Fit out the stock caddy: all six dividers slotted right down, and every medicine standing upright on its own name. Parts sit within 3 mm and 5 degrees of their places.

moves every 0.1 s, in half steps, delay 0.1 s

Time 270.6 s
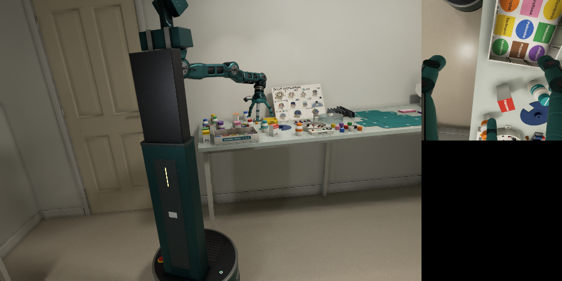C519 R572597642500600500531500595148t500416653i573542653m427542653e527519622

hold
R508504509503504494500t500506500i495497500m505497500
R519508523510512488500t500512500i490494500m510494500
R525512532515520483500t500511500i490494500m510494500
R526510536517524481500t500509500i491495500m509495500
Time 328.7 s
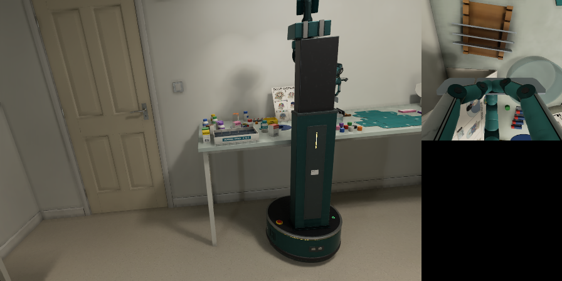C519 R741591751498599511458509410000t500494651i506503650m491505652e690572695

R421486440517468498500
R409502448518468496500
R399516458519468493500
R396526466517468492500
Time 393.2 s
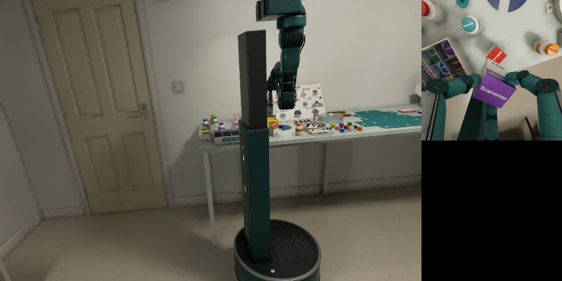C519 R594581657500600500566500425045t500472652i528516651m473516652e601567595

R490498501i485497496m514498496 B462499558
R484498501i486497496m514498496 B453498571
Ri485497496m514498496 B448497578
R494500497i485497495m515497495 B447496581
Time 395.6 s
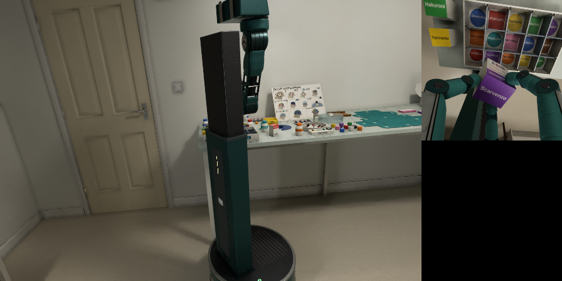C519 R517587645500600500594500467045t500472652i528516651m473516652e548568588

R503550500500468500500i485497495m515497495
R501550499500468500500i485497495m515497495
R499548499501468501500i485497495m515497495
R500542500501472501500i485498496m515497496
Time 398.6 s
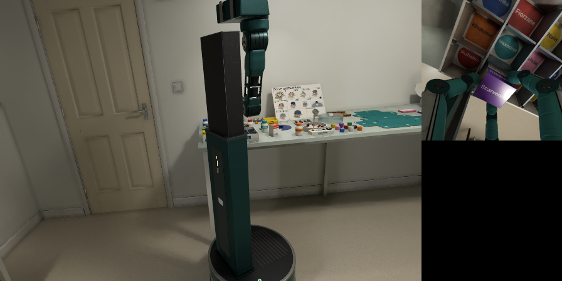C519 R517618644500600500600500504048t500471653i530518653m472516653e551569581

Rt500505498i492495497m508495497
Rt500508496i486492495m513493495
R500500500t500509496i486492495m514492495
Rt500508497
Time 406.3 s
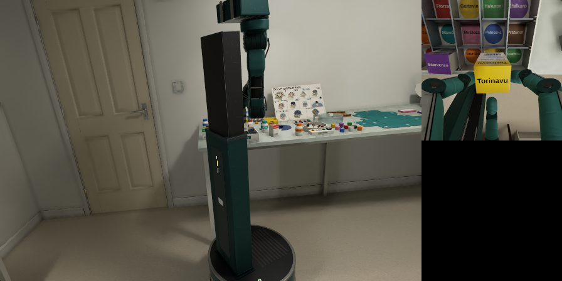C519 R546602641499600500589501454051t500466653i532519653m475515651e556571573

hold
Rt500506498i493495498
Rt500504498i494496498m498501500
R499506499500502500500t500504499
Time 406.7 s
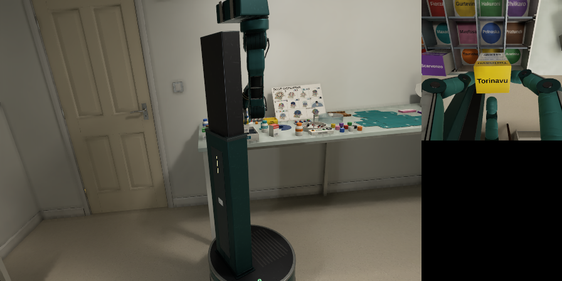C519 R547603641500600500589500454049t500466653i532519653m476514651e556571573

R496516498500504500500t500505499
R496530498t500508498i490494497m503498499
R499540499t500512497i487492496m507496498
R500546500i487492496
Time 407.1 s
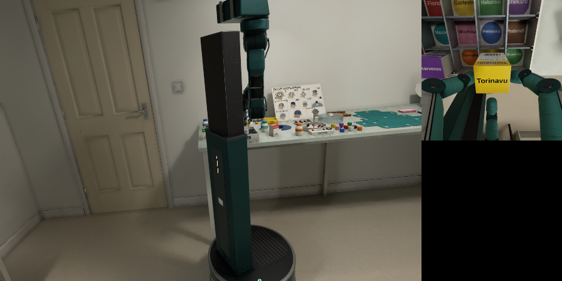C519 R547607641500600499588500452050t500465653i532518653m475514651e556571571

R500546500t500510497
R500536500t500507498i490494497m498501501
R500524500t500505498i493496498
R500512500t500502499i498499499m499501500
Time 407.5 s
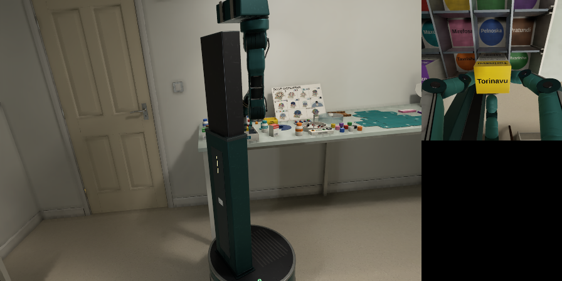C519 R547616641500600499588500452045t500466652i532518653m481511649e556571568

Rt500501500i501500500
Rt500499500
R500502500t500498500i501501500m499501500
Rt500498500i502501500m498501500
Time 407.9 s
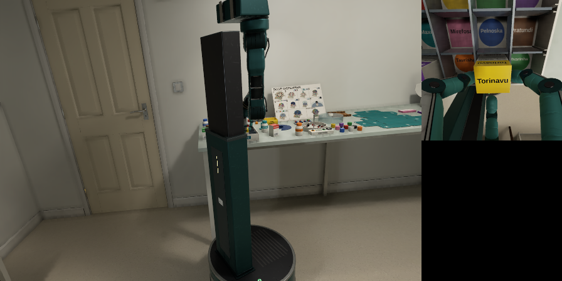C519 R546618641500600500588500452049t500465653i534519653m479512649e556571568

Rt500495500i505503500m493504501
Rt500495500m489506502
Ri502501500m489506502
Rt500499500i499499500m492505502
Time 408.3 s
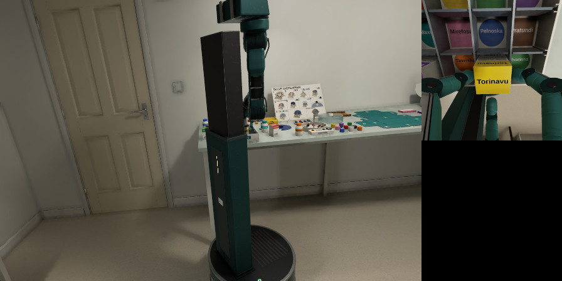C519 R546618641500600500588500452059t500460652i537522653m473515650e556571568

R500486500i498499500
R500462500i498499500
R489448505
R467448515
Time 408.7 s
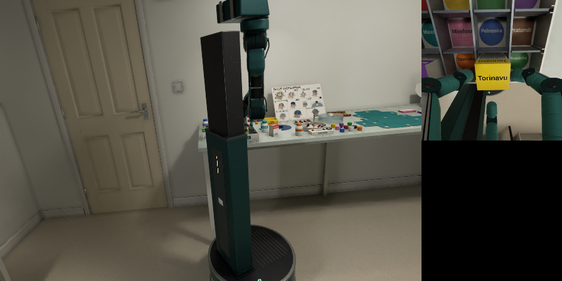C519 R546614641500600500588500452065t500459652i536521653m466520652e556571568

R441460525t500498500i502501500m497502500
R417478538500498500500
R404496544t500498500
R400504546
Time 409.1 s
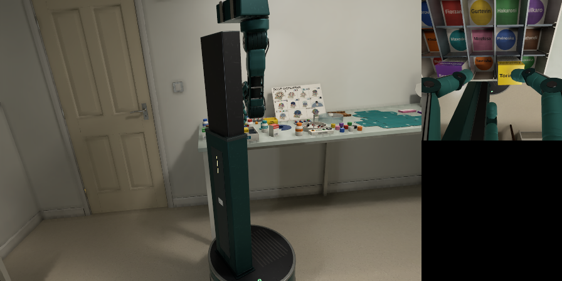C519 R535606646500600500588500453068t500458652i537521653m464521652e554571576

R400508543
R400512543
R401512544501498501500
R401510544
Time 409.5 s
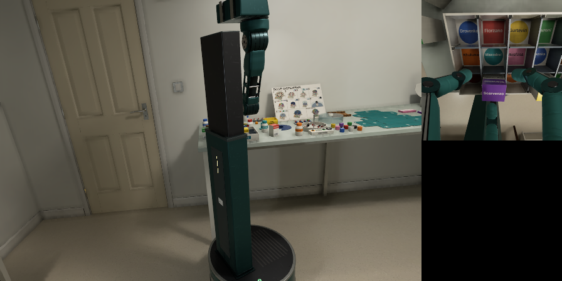C519 R513607655501600499588499453070t500457652i538522653m463522652e548568587

R401510544
R401512544
R411510540501498501500
R427508534
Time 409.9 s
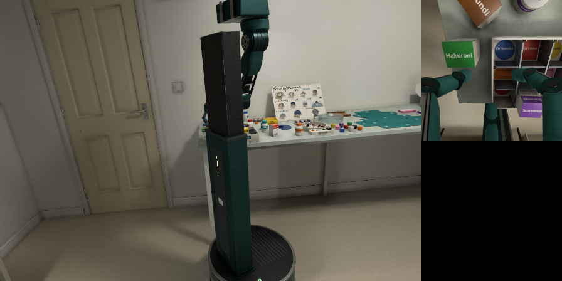C519 R491610664501600499589499454070t500457652i538522653m463522652e537562599

R454506521
R481502509
hold
hold
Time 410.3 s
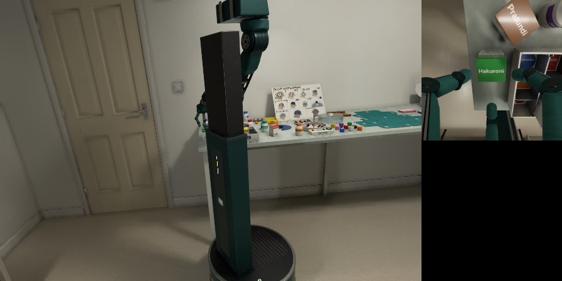C519 R480611669501600500589499454070t500457652i538522653m463522652e530556605

hold
R500500500
R500502500
R500510500
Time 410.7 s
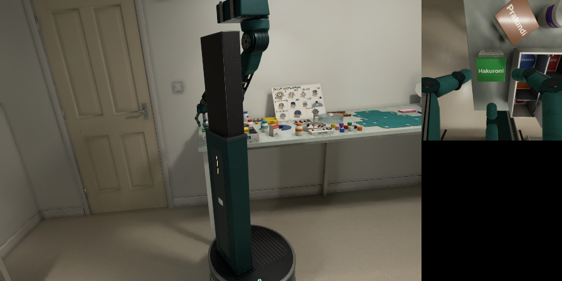C519 R480611669500600500589500454070t500457652i538522653m463522652e530557605

R501520499
R500532497
R500538497t500503500i497498500m502499500
R500528500t500505500i495497500m507496500
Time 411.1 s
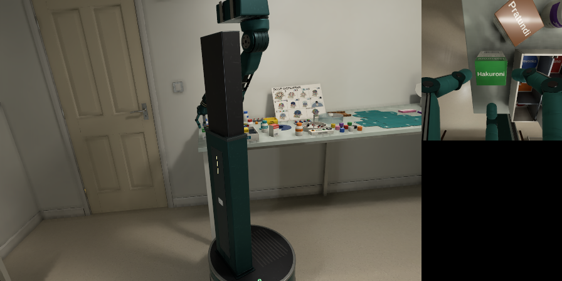C519 R480615669500600500589500454070t500457652i538522653m463522652e530557604

R500514500t500505500m504498500
Rt500505500i495497500m504498500
Rt500505500i495497500m504498500
Rt500502500i497498499m503498500
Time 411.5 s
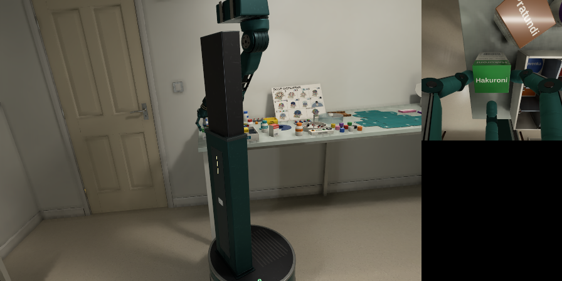C519 R480619669500600500589500454059t500462653i533519653m467519652e530557604

R500500500t500505498i492496497m506496498
Rt500509497i488493496m510494497
Rt500510497i488493496m510494497
R501496501t500511497i487492496m508496498
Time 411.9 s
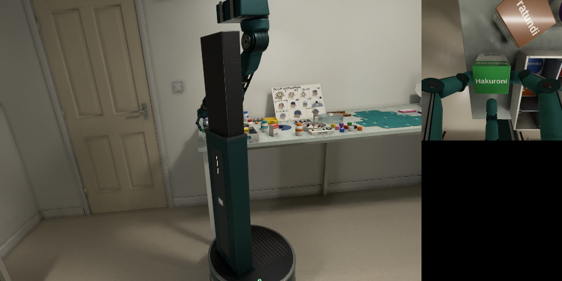C519 R480619669500600500589500454051t500464652i531518652m474515651e530557604

R503476500
R508454500
R524434499
R544424500
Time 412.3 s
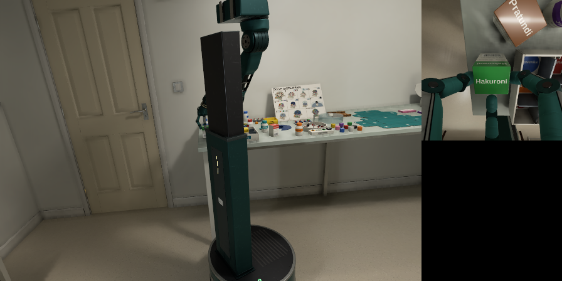C519 R481614669500600500589500454045t500465652i530517652m481511649e531557604

R566434500t500510498i489493497m499501500
R586454501t500509498
R598474501i489493497
R600488501i490494497m498501501
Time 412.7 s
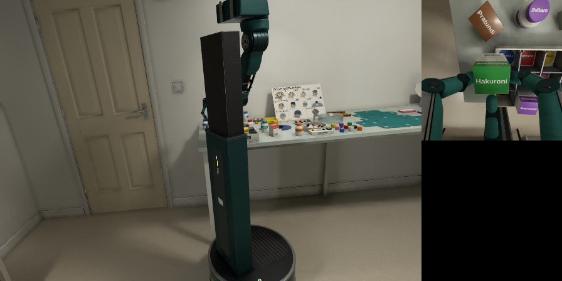C519 R494601669500600501589501454045t500465652i531518652m481511649e537560603

R600500501t500508498
R600506501499502499500m498501501
R600510501i491494497
R600512501
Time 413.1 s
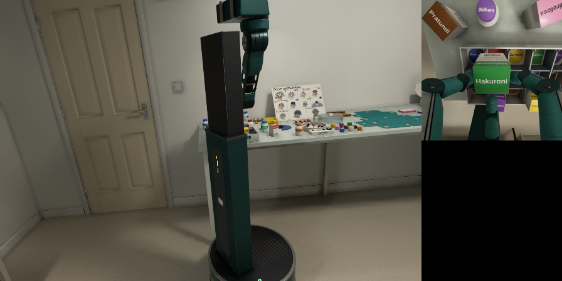C519 R516600670500600500589500454046t500465652i531518652m479512650e546563600

R600512501
R598510501
R582508502
R561508500
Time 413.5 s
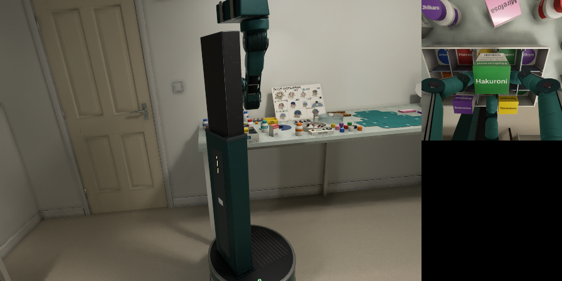C519 R538602670500600500589500454047t500465652i531518652m479512650e555564599

R533504499
hold
hold
hold
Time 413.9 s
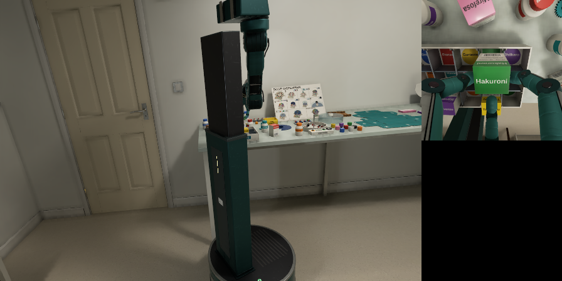C519 R546604670500600500589500454047t500465652i531518652m479512650e558564599

hold
R500506500
R500516500500502500500
R499530499
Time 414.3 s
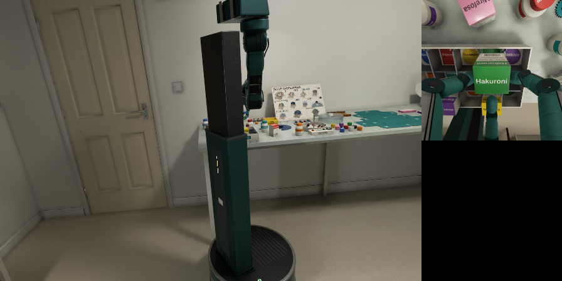C519 R546604671500600500589500454047t500465652i531518652m479512650e557564599

R499540499
R500546500
R500546500
R500536500
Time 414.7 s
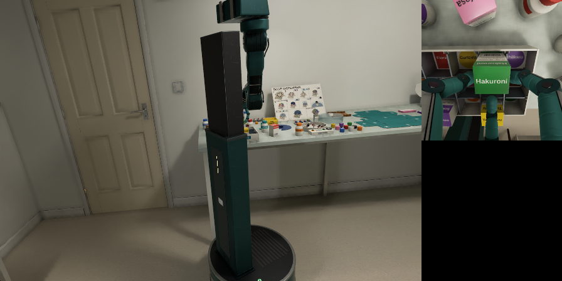C519 R546612671500600499588499453047t500465652i531518652m479512650e557564597

R500524500t500506498i493495498
R500512500t500502500i497498500
Rt500499500i501500500
R500500500t500499500i501501500m499501500
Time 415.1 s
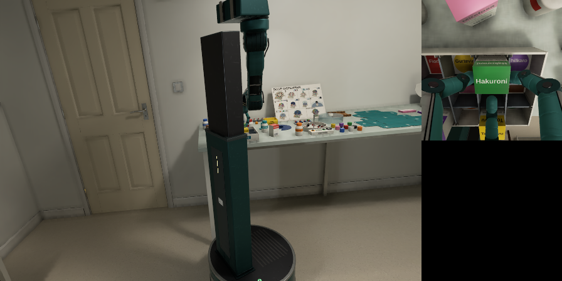C519 R546618671500600500588500453048t500464652i531518653m479512650e557565597

Rt500498500i501501500m498501500
Rt500498500i502501500m497502500
Rt500495500i504502500m493504501
Rm490506502
R500500500t500498500i502501500m491505502
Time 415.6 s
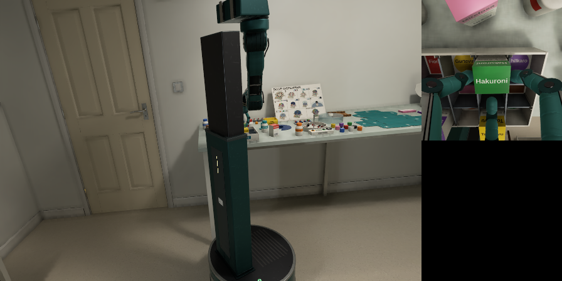C519 R546618671500600500588500453055t500461653i534520653m475514650e557565597

R500488500m493504502
R500466500t500501500m496502501
R510448499
R528446495
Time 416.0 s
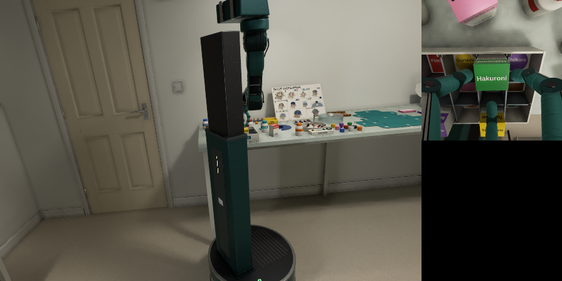C519 R546615671500600500588500453065t500459653i536521653m466520652e557565597

R555458489t500501500i499499500
R582478485500502500500
R601496481
R607506481500502500500
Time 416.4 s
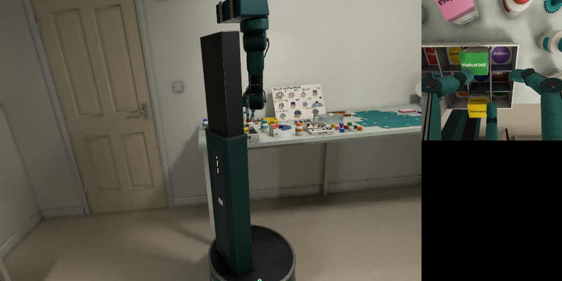C519 R557606669500600500588500452064t500460653i535520653m465520652e561564597

R607512481
R604514481499502499500
R604514481499502499500
R604512481
